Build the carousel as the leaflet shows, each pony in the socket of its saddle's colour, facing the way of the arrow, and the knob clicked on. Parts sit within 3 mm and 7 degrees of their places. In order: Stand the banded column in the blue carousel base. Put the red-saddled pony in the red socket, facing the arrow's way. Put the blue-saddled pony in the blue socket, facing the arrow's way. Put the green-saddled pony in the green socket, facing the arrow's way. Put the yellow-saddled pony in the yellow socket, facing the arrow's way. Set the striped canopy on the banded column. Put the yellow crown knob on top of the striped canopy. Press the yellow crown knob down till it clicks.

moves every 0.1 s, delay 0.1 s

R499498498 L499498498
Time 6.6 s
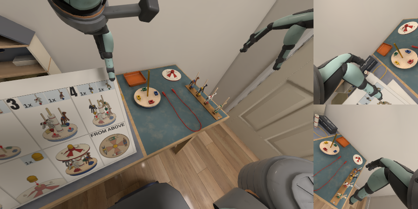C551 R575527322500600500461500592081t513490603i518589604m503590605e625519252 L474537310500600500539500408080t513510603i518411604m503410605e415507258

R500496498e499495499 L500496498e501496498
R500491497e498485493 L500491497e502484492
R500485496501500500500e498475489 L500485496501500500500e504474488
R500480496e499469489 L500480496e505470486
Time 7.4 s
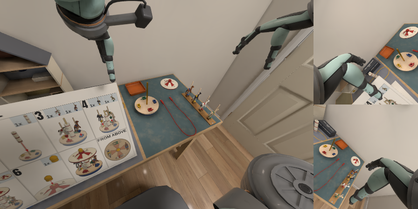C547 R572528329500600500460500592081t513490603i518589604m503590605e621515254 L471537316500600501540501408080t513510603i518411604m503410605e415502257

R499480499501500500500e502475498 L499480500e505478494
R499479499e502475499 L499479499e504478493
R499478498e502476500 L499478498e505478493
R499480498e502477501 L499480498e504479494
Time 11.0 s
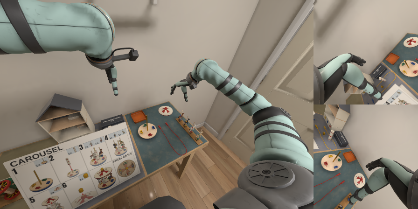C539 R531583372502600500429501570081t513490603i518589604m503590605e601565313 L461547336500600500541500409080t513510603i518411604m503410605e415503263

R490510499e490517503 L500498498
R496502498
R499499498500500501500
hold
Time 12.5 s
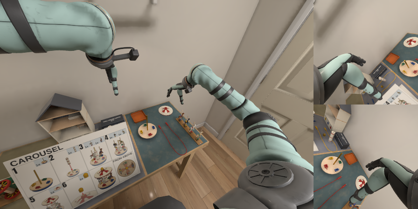C539 R527587372500600500428500570081t513490603i518589604m503590605e597573316 L461547336500600500541500409080t513510603i518411604m503410605e415503263

B496489540
B496486552
B495483561
B494481567
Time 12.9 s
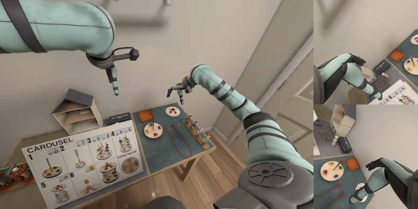C539 R527587372500600500428500570081t513490603i518589604m503590605e597573315 L462547336500600500541501409080t513510603i518411604m503410605e415503264

B494480571
B495480572
B495481570
B494482566
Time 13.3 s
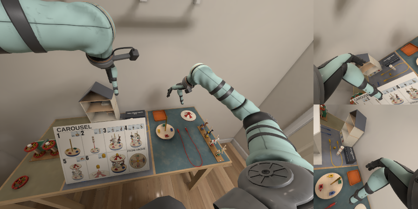C539 R527587372500600500428500570081t513490603i518589604m503590605e597573315 L461547336500600500541501409080t513510603i518411604m503410605e415504264

B495483559
B496486549
B497490537
B498493525
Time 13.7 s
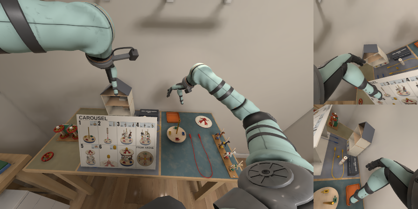C539 R527587372500600500428500570081t513490603i518589604m503590605e596573315 L461547336500600500541501409080t513510603i518411604m503410605e414503264

R498498498 B499497511
hold
hold
hold
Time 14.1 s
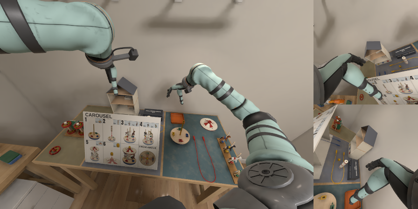C539 R527587372500600500428500570081t513490603i518589604m503590605e596573315 L461547336500600500541500409080t513510603i518411604m503410605e414503263

hold
hold
hold
hold
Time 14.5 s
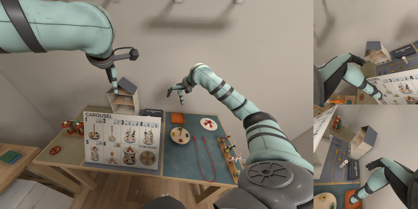C539 R527587372500600500428500570081t513490603i518589604m503590605e597573315 L461547336500600500541501409080t513510603i518411604m503410605e415503264

hold
R489507501500496500500t500501501i500499501m500498500
R479518504500492500500t500507501i500493501m500493500
R472526507500489500500t500511501i500488501m500488500
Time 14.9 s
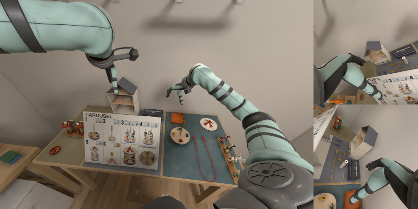C539 R524590373500600499426500567081t513491604i518588605m503589605e593576317 L461547336500600500541501409080t513510603i518411604m503410605e415503264

R467530509501486500500t500514501i500490500m500488500
R465532510501485500500t500513500i500494499m500488500
R464532509501485500500t500512500i500493499m500488500
R464533508501486500500t500512500i500490500m500488500
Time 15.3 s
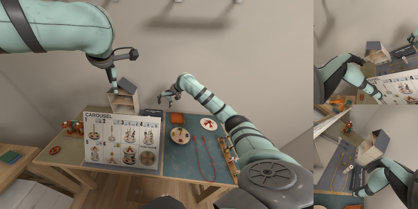C539 R512602376500600499415500552060t513504605i518576606m503576605e582583320 L461547336499600500541500409080t513510603i518411604m503410605e415503263

R465533509501486500500t500506500i500489500m500493500
R466532509501486500500t500504500i500496500m500495500
R467530508501486500500t500503500i500495500m500497500
R473524506501489500500t501511498i500492499m500495499
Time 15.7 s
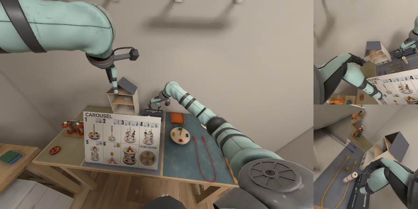C539 R496618381500600499405500532039t513513605i518566606m503565605e566589323 L462547336499600500541501409080t513510603i518411604m503410605e415503263

R481516504501493500500t500501500i500497500m500499500
R490507501501496500500t500509498i500493498m500496499
Rt499496500i500502500m500501500
Rt500497500
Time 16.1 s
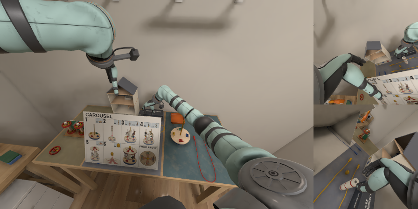C539 R488626383500600500402500519027t513520604i518559605m504561605e555589324 L462547336500600500541500409080t513510603i518411604m503410605e415503263

Rt500495501
hold
hold
hold
R500510499
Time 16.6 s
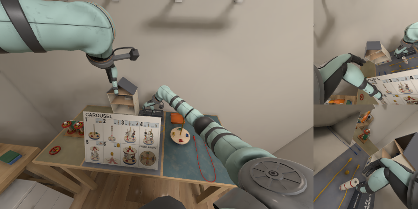C539 R488626383500600500402500520034t513516604i518562605m504563605e555589324 L462547336500600500541500409080t513510603i518411604m503410605e415503263

R501522499
R501524499
R500520499
R500510499
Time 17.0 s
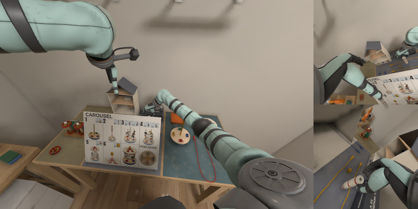C539 R488634384500600500402500520034t513516604i518562605m504563605e553592322 L462547336500600500541500409080t513510603i518411604m503410605e415503263

R500501498
hold
Rt500504500i500498500m500498500
R500498498500500501500t500506500i500496500m500496500
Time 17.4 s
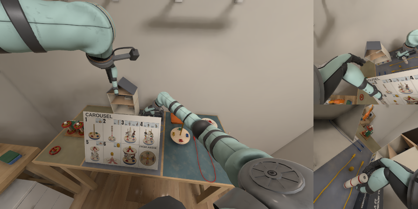C539 R488637384500600500402500520034t513516604i518562605m504563605e553593322 L462547336500600500541500409080t513510603i518411604m503410605e415503263

Ri500496500
Rt500505500i500496500m500496500
Rt500504500i500496500m500496500
Rt500504500i500496500m500496500
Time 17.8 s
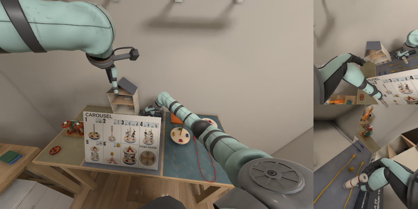C539 R488637384499600500402499520024t513522604i518558605m504559605e553593322 L462547336500600500541500409080t513510603i518411604m503410605e415503263

Rt500504500i500496500m500496500
Rt500499500i500501500m500496500
Ri500501500m500496501
Rm500496500
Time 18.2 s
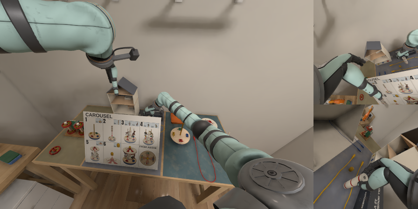C539 R488637384499600500402499520019t513524605i518556606m504554605e553593322 L462547336500600500541500409080t513510603i518411604m503410605e415503263

Rt500504499i500497499m500500499
Rt500506499i500496499m500501499
hold
hold
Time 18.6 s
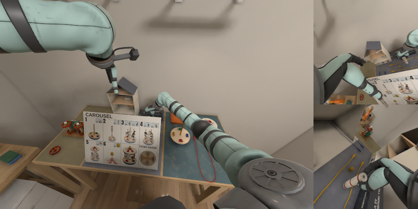C539 R488637384499600500402499520017t513524604i518556605m504552605e553593322 L462547336500600500541500409080t513510603i518411604m503410605e415503263

R499497499
R499492499
R500486498t501503499
R500482498
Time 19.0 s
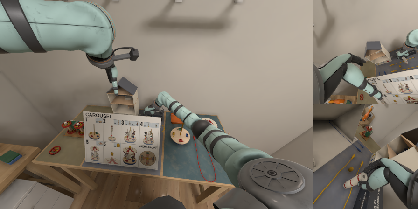C539 R488636384499600500402499520017t512525604i518556605m504553605e553593322 L462547336500600500541500409080t513510603i518411604m503410605e415503263

R500481499
R500487499
hold
hold
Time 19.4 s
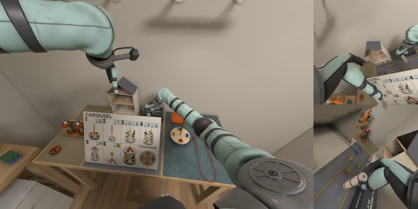C539 R488630384499600500402499520017t512525604i518556605m504553605e554591323 L462547336500600500541501409080t513510603i518411604m503410605e415503263

hold
hold
R509491494500504500500
R519483490500509500500
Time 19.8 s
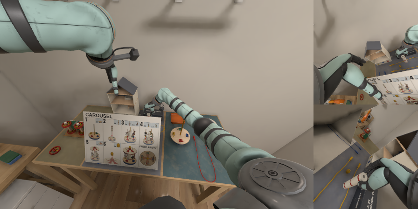C539 R488630384499600500402499520017t513525604i518556605m504553605e554591323 L462547336500600500541500409080t513510603i518411604m503410605e415503263

R526477487500513500500e533505492
R531473485500516500500
R534472485499517500500
R534472485499517501500
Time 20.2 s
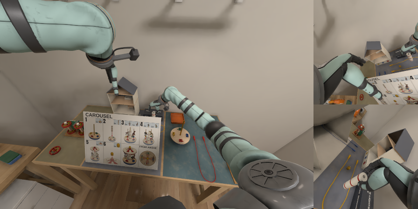C539 R501619378499600500409499541017t513525604i518556605m504553605e574592318 L462547336500600500541500409080t513510603i518411604m503410605e415503263

R533472485499517501500
R533472484499516500500
R533472484499516500500
R533472485499517500500
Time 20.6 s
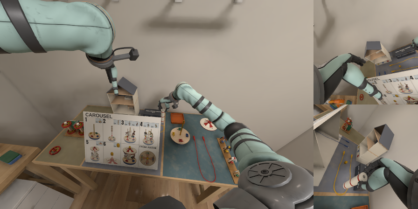C539 R516608372498600500422499563017t513525604i518556605m504553605e591586313 L461547336500600500541500409080t513510603i518411604m503410605e415503263

R534472485499517501500e530482487
R534471485500517501500e529480485
R533471485500517500500e528475485
R533473485499517500500
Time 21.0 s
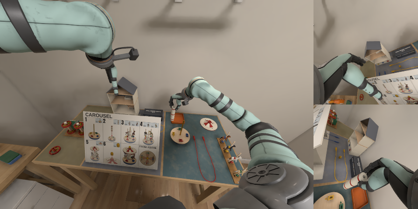C539 R529597367497600501439498579017t513525604i518556605m504553605e601579308 L461547336500600500541500409080t513510603i518411604m503410605e415503264

R530478486499515500500
R526485488499513500500
R516498492499508500500
R507509496500504500500
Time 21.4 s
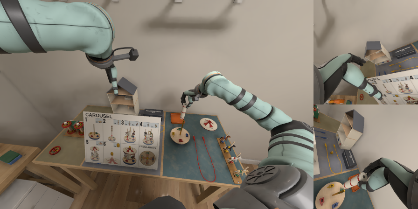C539 R543589361497600501460498592017t513525604i518556605m504553605e613568300 L461547336500600500541500409080t513510603i518411604m503410605e415504264

R502508498
R500502499
hold
hold
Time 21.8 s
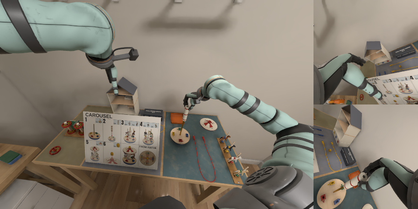C539 R544592360496600501462498592017t513525604i518556605m504553605e613570298 L461547336500600500541500409080t513510603i518411604m503410605e415504264

hold
R500501498
R500505497
R500509498
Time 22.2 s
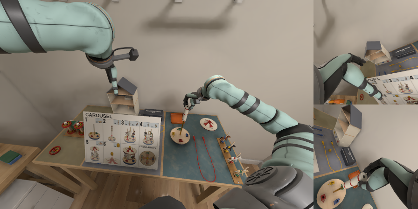C539 R544592360496600501462498592017t513525604i518556605m504553605e613570298 L461547336500600500541501409080t513510603i518411604m503410605e415504264

R500512498t502503499i500496499e497514498
R499520498
R499527499
R499530499
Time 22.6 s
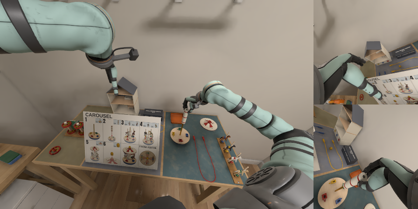C539 R544599360496600501462498592017t513525604i518556605m504553605e613576296 L461547336500600500541500409080t513510603i518411604m503410605e415504264

R500530498
R500530498
R499531498e493524491
R499530498e493523491
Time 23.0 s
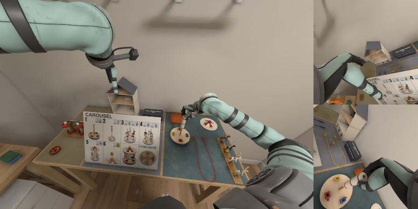C539 R544613360496600501462498592017t514524604i518556605m504553605e612585293 L461547336500600500541500409080t513510603i518411604m503410605e415503264

R500528498e494519491
R499522498e494514493
R499515498e496510495
R500510498e497507497
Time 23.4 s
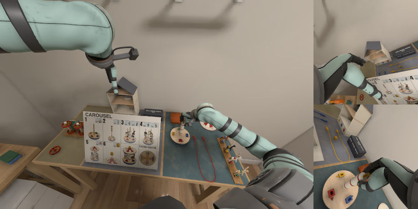C539 R544626360496600501462498592017t514525604i518556605m504553605e609593289 L461547336500600500541500409080t513510603i518411604m503410605e415503264

R499507499
R499503499
hold
hold
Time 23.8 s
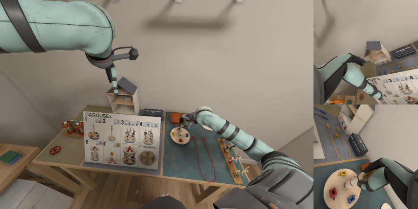C539 R544630360497600501462498592017t514525604i518556605m504553605e608596287 L461547336500600500541501409080t513510603i518411604m503410605e415503264

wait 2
Rt500502500i500498500
Rt500501500i500499500
Rt500499500i500501500m500501500
Rt500498500i500502500m500502500
Rt500497500i500503500m500503500
Rt500497500i500503500m500504500
Rt500497500i500502500m500505500
hold
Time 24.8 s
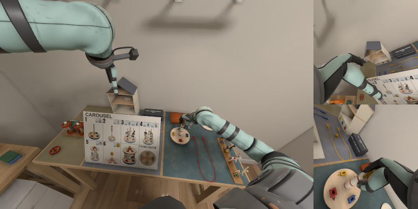C539 R544630360496600501462498592023t513522604i518559605m503556605e608596287 L461547336500600500541500409080t513510603i518411604m503410605e415503264

Rt500498500
hold
R500492499
R500482499
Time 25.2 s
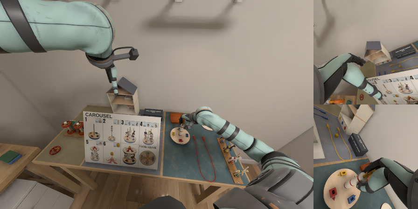C539 R544630360496600501462498592028t513519604i518560605m503559605e608596287 L461547336500600500541500409080t513510603i518411604m503410605e415503264

R499475498
R499472498
R500471497500500501500t500501500i500498500m500499500
R500472494499501502500t500504499i499497499
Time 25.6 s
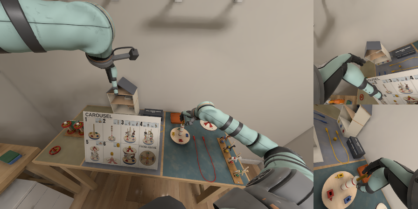C539 R544619360496600501462498592028t513519604i518560605m503559605e611588291 L461547336500600500541500409080t513510603i518411604m503410605e415503264

R501478487499502505500t500502500i500498500
R503487478499504510500i500499500m500501500e511502479
R504497473498505513500t500502500i500499500m500500501e510513468
R504507473498506514500t499499500i500501500
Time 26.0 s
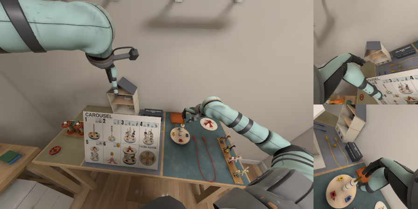C539 R545612354488599500466496594024t513521604i518558605m503559605e615586286 L461547336500600500541500409080t513510603i518411604m503410605e415503263

R503512478499506513500t500502500i500498500m500499500
R502512485499504509500t500500501i500499501m500498500
R500508492499502505500t500501500i500499500
R499503497500501502500t500503500i500498500m500498500
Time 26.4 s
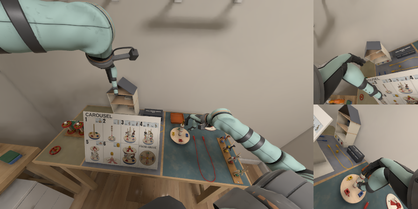C539 R546617345469595499475492596023t513522604i518556606m503558605e615595271 L461547336500600500541501409080t513510603i518411604m503410605e414504264

Rt500501500i500500499
hold
Ri500501500
R500498498 B497499497
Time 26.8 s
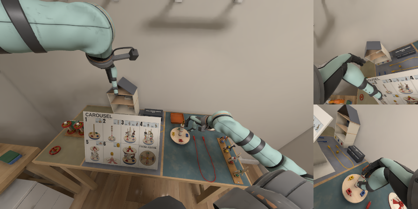C539 R546618345468595500475492597020t513523604i518556605m504557605e615596270 L461547336500600500541500409080t513510603i518411604m503410605e415504264

Rt500499500 B488495490
B475489480
B463484470
B454480462
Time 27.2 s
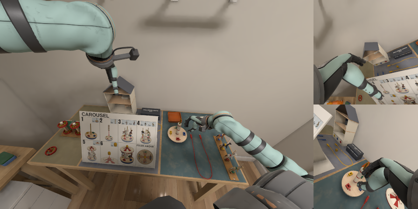C539 R547618344468595499475493597021t513523604i518557605m504556605e622595263 L462548335500600500541500409080t513510603i518411604m503410605e420503260

B448478458
B446478457
B449479458
B455481463
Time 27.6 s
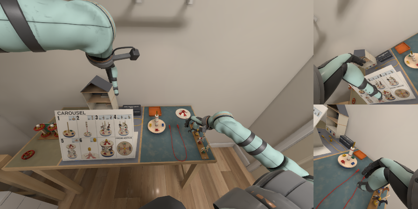C539 R546618345467594500475492596022t513522604i518556605m504556605e614596270 L462547336499600501541501409080t513510603i518411604m503410605e413503264

B463485470
B474490479
B488495490
hold
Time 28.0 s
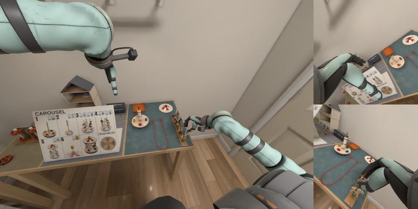C539 R545618346467595500475491596022t513522604i518556605m504556605e613596272 L460547336499600501541501409080t513510603i518411604m503410605e412504265

hold
hold
hold
hold
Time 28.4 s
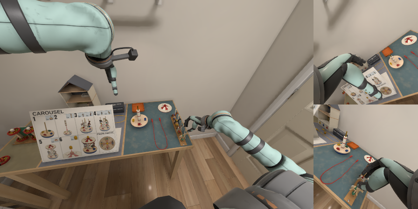C539 R546618345468595499475492597022t513522604i518556605m504556605e617596269 L461548336500600500541500409080t513510603i518411604m503410605e416504263

hold
hold
hold
hold
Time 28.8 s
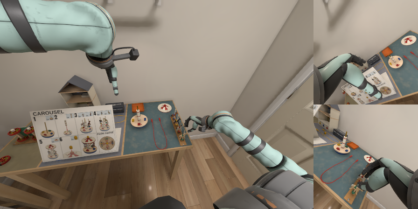C539 R546618345467595500475492596022t513522604i518556605m504556605e615596271 L461547336499600501541501409080t513510603i518411604m503410605e414504264

R498501509500502503500
R498504518500503507500
R498506526500504510500
R498508532500506512500
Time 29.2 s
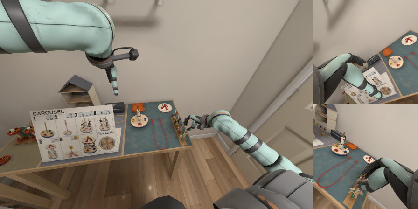C539 R545619351461592500479491597022t513522604i518556605m504556605e612599273 L461547336500600500541500409080t513510603i518411604m503410605e415504264

R497509534500507513500
R496508532501506512500
R496506524501505509500
R497503516501504506500e486511506
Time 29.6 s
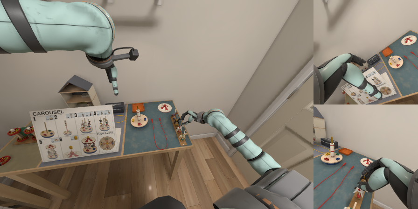C539 R543624366445583504489488599022t513522604i518556605m504556605e605605278 L461547336500600500541500409080t513510603i518411604m503410605e415504264

R499501507
R500499501500501501500
hold
hold
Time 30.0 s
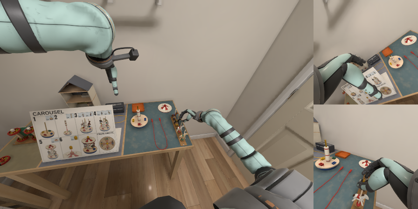C539 R543625369441581505492488599022t513522604i518556605m504556605e603607279 L461547336500600500541501409080t513510603i518411604m503410605e415504264

hold
R499509498501500500500
R500521498
R500526498
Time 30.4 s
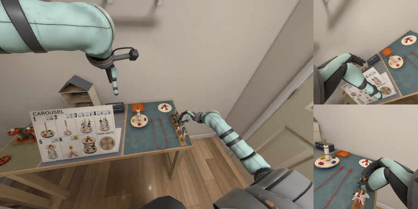C539 R543628369441581506493487599022t513522604i518556605m504556605e602608278 L461547336500600500541500409080t513510603i518411604m503410605e415504264

R500527498
R500525498
R500521498501501499500
R499518498
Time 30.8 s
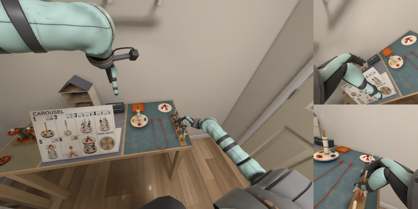C539 R543640369441581506493487599022t513522604i518556605m504556605e599612275 L461547336500600500541501409080t513510603i518411604m503410605e415504264

R499515499500500500500
R500507499
R500500499
hold
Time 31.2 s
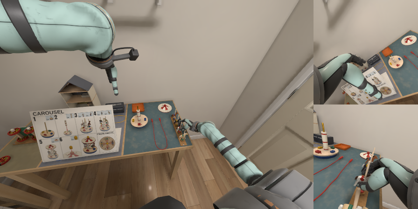C539 R543646369442581507493487599022t513522604i518556605m504556605e597614274 L461547336500600500541500409080t513510603i518411604m503410605e415504264

Rt500502500i500498500m500497500
Rt500505500i500496500m500495500
Ri500496500m500495500
Rt500504500i500495500m500495500
Rt500504500i500495500m500495500
Rt500504500i500495500m500495500
